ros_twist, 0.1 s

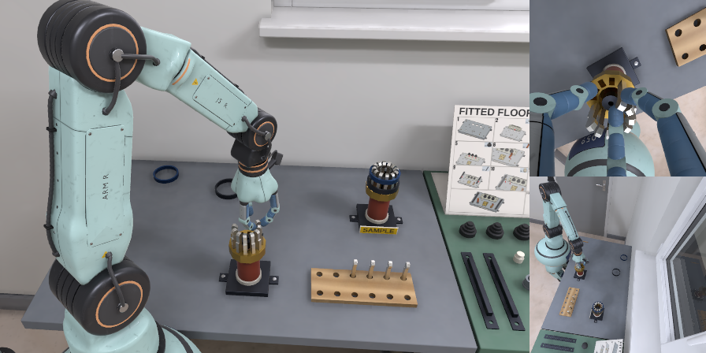R 275 -226 1043, 4 -2 -100, -86 -51 -3, 25, tips 0 -34 147, 13 5 149, -12 4 149. Base. Camera -472 -295 1755, 78 5 -62, 6 -100 -1

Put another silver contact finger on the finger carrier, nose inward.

twist: {linear: {x: 0.000, y: 0.000, z: -0.006}, angular: {x: 0.00, y: 0.00, z: 0.00}}
gripper: {position: 0.010}
thumb: {thumb_x: 0.000, thumb_y: 0.000, thumb_z: 0.000}
index: {index_x: 0.000, index_y: 0.000, index_z: 0.000}
middle: {middle_x: 0.000, middle_y: 0.000, middle_z: 0.000}
cmd_vel: {linear: {x: 0.000, y: 0.000}, angular: {z: 0.00}}
